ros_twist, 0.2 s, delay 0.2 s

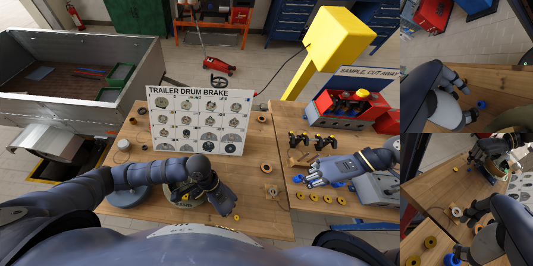R 289 -380 986, 0 0 -100, -18 98 1, 36, tips 15 21 124, 24 72 126, 6 72 125, -10 40 66, -21 39 59. L 211 -64 904, 12 -13 -98, 74 67 0, 14, tips 15 -27 124, 15 -67 125, 6 -44 74, -10 -40 66, -22 -39 59. Base. Head 4 56. Camera 121 5 1501, 56 4 -83, 7 -100 0

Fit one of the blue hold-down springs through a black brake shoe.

right_twist: {linear: {x: 0.000, y: 0.000, z: 0.000}, angular: {x: 0.00, y: 0.00, z: 0.00}}
right_gripper: {position: 0.036}
right_thumb: {thumb_x: 0.000, thumb_y: 0.000, thumb_z: 0.000}
right_index: {index_x: 0.000, index_y: 0.000, index_z: 0.000}
right_middle: {middle_x: 0.000, middle_y: 0.000, middle_z: 0.000}
right_ring: {ring_x: 0.000, ring_y: 0.000, ring_z: 0.000}
right_little: {little_x: 0.000, little_y: 0.000, little_z: 0.000}
left_twist: {linear: {x: 0.010, y: 0.005, z: -0.025}, angular: {x: 0.00, y: 0.00, z: 0.00}}
left_gripper: {position: 0.014}
left_thumb: {thumb_x: 0.000, thumb_y: 0.000, thumb_z: 0.000}
left_index: {index_x: 0.000, index_y: 0.000, index_z: 0.000}
left_middle: {middle_x: 0.000, middle_y: 0.000, middle_z: 0.000}
left_ring: {ring_x: 0.000, ring_y: 0.000, ring_z: 0.000}
left_little: {little_x: 0.000, little_y: 0.000, little_z: 0.000}
cmd_vel: {linear: {x: 0.000, y: 0.000}, angular: {z: 0.00}}
head: {pan: 0.00, tilt: 0.00}
